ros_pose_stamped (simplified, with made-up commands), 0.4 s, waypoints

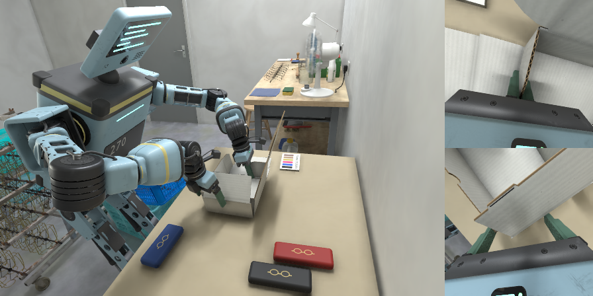R 464 -105 895, 17 28 -95, 90 -43 4, 101. L 555 141 837, 26 0 -96, 0 -100 0, 3. Base. Camera 756 -800 1452, -28 85 -45, 96 28 -8
right_pose: {position: {x: 0.4642, y: -0.1047, z: 0.8954}, orientation: {x: -0.834, y: -0.527, z: -0.149, w: 0.071}}
right_gripper: {position: 0.1009}
left_pose: {position: {x: 0.5545, y: 0.1411, z: 0.8369}, orientation: {x: 0.991, y: -0.002, z: 0.133, w: 0.000}}
left_gripper: {position: 0.0026}
base: {forward: 0.0000, left: 0.0000, turn_left: 0.000}

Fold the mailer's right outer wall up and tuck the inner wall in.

right_pose: {position: {x: 0.4806, y: -0.0895, z: 0.8994}, orientation: {x: -0.838, y: -0.525, z: -0.136, w: 0.063}}
right_gripper: {position: 0.0814}
left_pose: {position: {x: 0.5513, y: 0.1435, z: 0.8149}, orientation: {x: 0.993, y: -0.001, z: 0.121, w: -0.001}}
left_gripper: {position: 0.0001}
base: {forward: 0.0000, left: 0.0003, turn_left: 0.000}
